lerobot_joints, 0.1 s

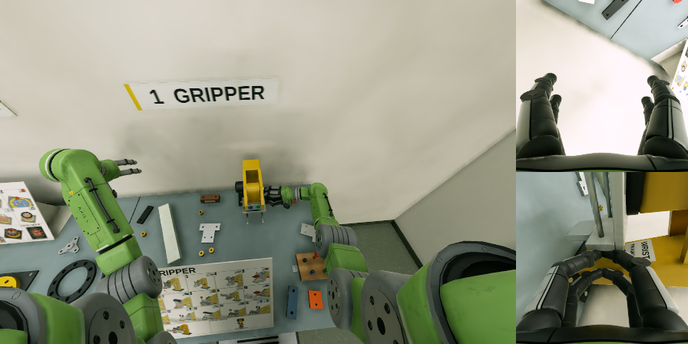R joints 14 16 30 24 102 -101 -62, 588 -81 842, 21 92 -34, 36 25 90, 0, tips 16 -5 145, 18 4 145, -18 4 144, -18 -5 144. L joints 31 -13 80 61 34 -107 -56, 566 478 1097, 55 33 -77, -51 86 0, 126, tips 18 74 147, 18 -74 147, -18 -74 147, -18 74 147. Torso joints 743. Base. Camera 120 -9 1587, 65 -6 -76, -9 -100 0
{"right_j1.pos": 14.0, "right_j2.pos": 15.6, "right_j3.pos": 29.8, "right_j4.pos": 23.6, "right_j5.pos": 102.3, "right_j6.pos": -101.0, "right_j7.pos": -62.4, "right_grip.pos": 0, "right_thumb_x.pos": 16.5, "right_thumb_y.pos": -4.8, "right_thumb_z.pos": 144.5, "right_index_x.pos": 18.4, "right_index_y.pos": 4.1, "right_index_z.pos": 144.7, "right_middle_x.pos": -18.4, "right_middle_y.pos": 4.5, "right_middle_z.pos": 143.8, "right_ring_x.pos": -18.4, "right_ring_y.pos": -4.5, "right_ring_z.pos": 143.9, "left_j1.pos": 30.6, "left_j2.pos": -13.1, "left_j3.pos": 80.2, "left_j4.pos": 61.1, "left_j5.pos": 34.1, "left_j6.pos": -106.7, "left_j7.pos": -56.1, "left_grip.pos": 100, "left_thumb_x.pos": 18.4, "left_thumb_y.pos": 73.9, "left_thumb_z.pos": 146.6, "left_index_x.pos": 18.4, "left_index_y.pos": -74.0, "left_index_z.pos": 146.6, "left_middle_x.pos": -18.4, "left_middle_y.pos": -74.1, "left_middle_z.pos": 146.6, "left_ring_x.pos": -18.4, "left_ring_y.pos": 74.0, "left_ring_z.pos": 146.6, "t1.pos": 743.5, "forward.pos": 0.0, "left.pos": 0.0, "turn_left.pos": 0.0}

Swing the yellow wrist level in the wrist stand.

{"right_j1.pos": 13.9, "right_j2.pos": 11.9, "right_j3.pos": 32.6, "right_j4.pos": 24.5, "right_j5.pos": 102.9, "right_j6.pos": -102.6, "right_j7.pos": -59.6, "right_grip.pos": 0, "right_thumb_x.pos": 18.3, "right_thumb_y.pos": 25.0, "right_thumb_z.pos": 124.2, "right_index_x.pos": 18.4, "right_index_y.pos": -38.0, "right_index_z.pos": 110.5, "right_middle_x.pos": -18.4, "right_middle_y.pos": -35.5, "right_middle_z.pos": 111.8, "right_ring_x.pos": -18.4, "right_ring_y.pos": 35.5, "right_ring_z.pos": 111.8, "left_j1.pos": 31.0, "left_j2.pos": -13.6, "left_j3.pos": 80.4, "left_j4.pos": 61.5, "left_j5.pos": 34.5, "left_j6.pos": -106.8, "left_j7.pos": -56.3, "left_grip.pos": 100, "left_thumb_x.pos": 18.4, "left_thumb_y.pos": 74.0, "left_thumb_z.pos": 146.6, "left_index_x.pos": 18.4, "left_index_y.pos": -74.1, "left_index_z.pos": 146.5, "left_middle_x.pos": -18.4, "left_middle_y.pos": -74.1, "left_middle_z.pos": 146.5, "left_ring_x.pos": -18.4, "left_ring_y.pos": 74.1, "left_ring_z.pos": 146.5, "t1.pos": 743.8, "forward.pos": 0.1, "left.pos": 0.0, "turn_left.pos": 0.0}
